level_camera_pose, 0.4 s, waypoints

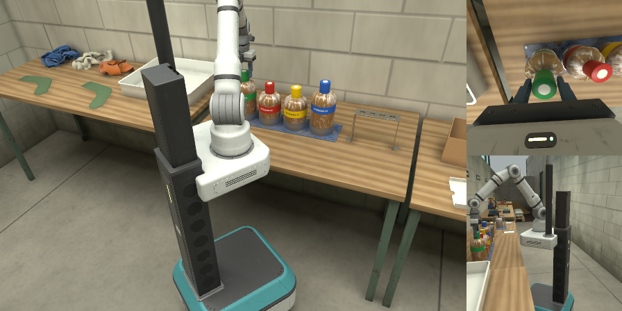R -1 729 1625, 1 100 2, 90 0 -45, 52. Base. Camera 966, -5 60 80, 100 8 0
R500682656501600502590500455052 B500500500

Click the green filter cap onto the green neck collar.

R499673655501600502590500455080
